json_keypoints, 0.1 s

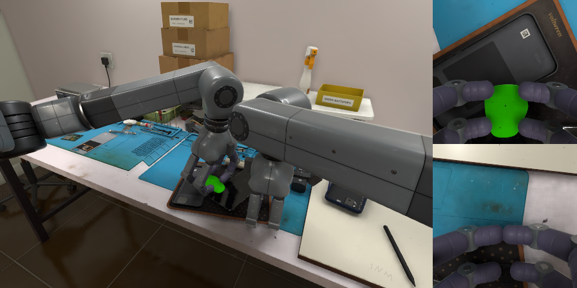R 566 161 2, 0 0 -100, -88 -48 0, 0, tips 22 -9 156, 22 7 156, -22 15 156, -22 -14 156. L 545 328 15, -1 12 -99, 99 10 0, 24, tips 22 22 155, 22 -21 155, -22 -23 156, -22 24 156. Camera 219 -45 422, 59 63 -50, 73 -68 1
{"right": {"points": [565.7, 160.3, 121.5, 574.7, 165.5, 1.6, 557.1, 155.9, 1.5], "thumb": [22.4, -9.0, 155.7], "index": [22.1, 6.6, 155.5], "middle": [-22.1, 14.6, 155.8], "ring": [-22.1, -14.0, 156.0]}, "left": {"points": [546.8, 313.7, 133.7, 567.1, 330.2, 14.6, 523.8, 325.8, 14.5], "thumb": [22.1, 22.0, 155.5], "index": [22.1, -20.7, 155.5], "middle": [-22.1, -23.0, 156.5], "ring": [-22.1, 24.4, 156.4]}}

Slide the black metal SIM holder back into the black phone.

{"right": {"points": [565.1, 161.3, 124.3, 574.1, 166.3, 4.4, 556.4, 157.1, 4.3], "thumb": [22.4, -6.9, 154.6], "index": [22.1, 3.6, 153.6], "middle": [-22.1, 10.3, 154.0], "ring": [-22.1, -10.9, 154.7]}, "left": {"points": [546.9, 313.6, 133.4, 559.9, 329.6, 14.3, 531.3, 326.6, 14.3], "thumb": [22.1, 21.1, 153.9], "index": [22.1, -17.2, 154.0], "middle": [-22.1, -16.5, 153.5], "ring": [-22.1, 17.1, 154.0]}}
